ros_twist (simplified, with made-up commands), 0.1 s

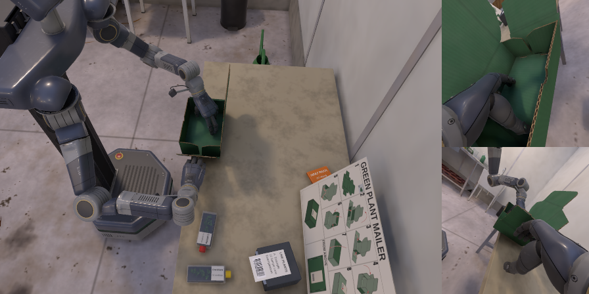R 454 -240 66, 2 46 -89, 2 89 46, 66, tips 15 6 124, 21 87 125, 4 87 125, -13 88 122, -27 90 109. L 474 41 15, 2 -3 -100, -67 74 -3, 96, tips 15 12 122, 23 -105 124, 6 -106 125, -10 -40 66, -21 -39 59. Base. Camera 592 -809 1119, -3 55 -83, 100 8 1

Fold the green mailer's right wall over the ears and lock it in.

right_twist: {linear: {x: 0.010, y: 0.185, z: 0.100}, angular: {x: 0.11, y: 0.03, z: 0.00}}
right_gripper: {position: 0.066}
right_thumb: {thumb_x: 0.000, thumb_y: 0.000, thumb_z: 0.000}
right_index: {index_x: 0.000, index_y: 0.000, index_z: 0.000}
right_middle: {middle_x: 0.000, middle_y: 0.000, middle_z: 0.000}
right_ring: {ring_x: 0.000, ring_y: 0.000, ring_z: 0.000}
right_little: {little_x: 0.000, little_y: 0.000, little_z: 0.000}
left_twist: {linear: {x: 0.000, y: 0.000, z: 0.000}, angular: {x: 0.00, y: 0.00, z: 0.00}}
left_gripper: {position: 0.088}
left_thumb: {thumb_x: 0.000, thumb_y: 0.000, thumb_z: 0.000}
left_index: {index_x: 0.000, index_y: 0.000, index_z: 0.000}
left_middle: {middle_x: 0.000, middle_y: 0.000, middle_z: 0.000}
left_ring: {ring_x: 0.000, ring_y: 0.000, ring_z: 0.000}
left_little: {little_x: 0.000, little_y: 0.000, little_z: 0.000}
cmd_vel: {linear: {x: 0.000, y: 0.000}, angular: {z: 0.00}}
